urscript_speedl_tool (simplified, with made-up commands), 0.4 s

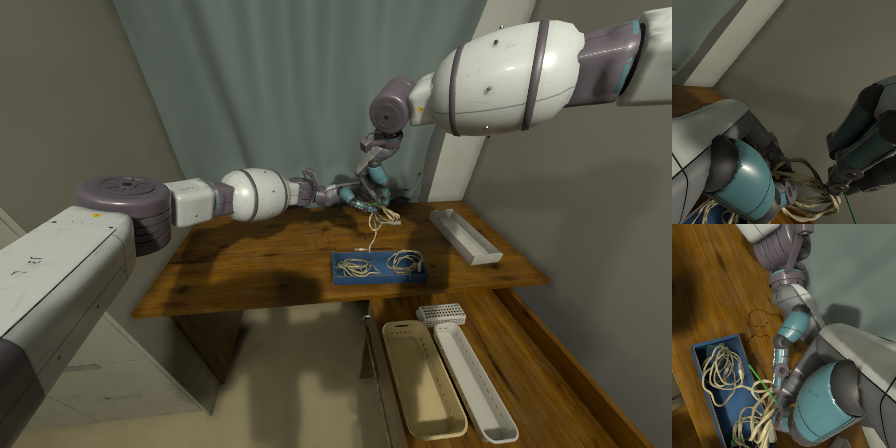R 132 314 559, 40 91 -12, -51 33 79, 0, tips 22 50 152, 26 66 154, 9 56 78. L 120 370 602, 70 22 -68, -70 5 -71, 0, tips 23 -51 151, 30 -67 153, 6 -67 152. Base. Head 0 36. Camera 751, 0 58 81, 100 0 0

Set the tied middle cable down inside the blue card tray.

right: speedl(in_tool([0.000, 0.000, 0.000, 0.00, 0.00, 0.00]), a=5)
right: rq_move(255)
right: set_thumb([0.000, 0.000, 0.000])
right: set_index([0.000, 0.000, 0.000])
right: set_middle([0.000, 0.000, 0.000])
left: speedl(in_tool([0.001, 0.018, -0.013, 0.46, -0.02, -0.11]), a=5)
left: rq_move(255)
left: set_thumb([0.000, 0.000, 0.000])
left: set_index([0.000, 0.000, 0.000])
left: set_middle([0.000, 0.000, 0.000])
set_base([0.000, 0.000, 0.000])
set_head([0.00, 0.00])
